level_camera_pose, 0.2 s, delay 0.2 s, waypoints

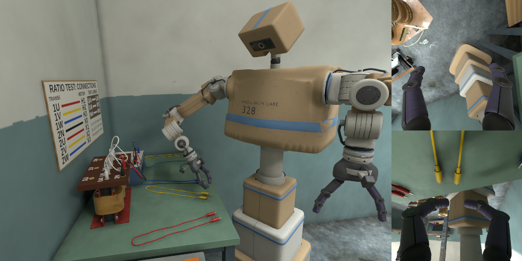R 51 480 904, 52 84 -15, 27 0 96, 25, tips 0 -21 130, 0 21 131. L 392 349 497, 0 100 0, -96 0 28, 126, tips 0 75 146, 0 -74 147. Base. Camera 531, -1 23 97, 100 3 0
R513620476552584485527500596025t500500500i500500500 L598587374500600500404500528126t500500500i500500500 B500500500

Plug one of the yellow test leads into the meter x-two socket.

R520626473552584485527500596026i500501500 B500500501
